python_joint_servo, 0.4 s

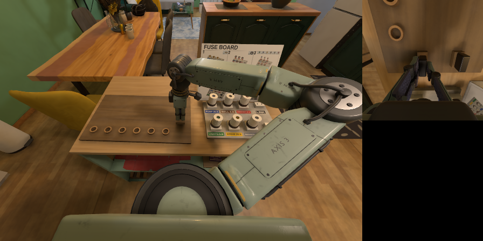R joints 64 108 -85 126 -73 84 154, 609 9 71, 0 0 -100, 100 -3 0, 17. Torso joints 597. Base. Head 1 53. Camera 230 1 537, 60 1 -80, 1 -100 0
arm.servo_j([1.111, 1.879, -1.487, 2.194, -1.272, 1.459, 2.682])
arm.gripper.move(0.017)
torso.move(0.597)
base.move(0.000, 0.000, 0.000)
head.move(0.014, 0.932)

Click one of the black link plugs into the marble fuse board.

arm.servo_j([1.215, 1.934, -1.321, 2.066, -1.134, 1.606, 2.509])
arm.gripper.move(0.000)
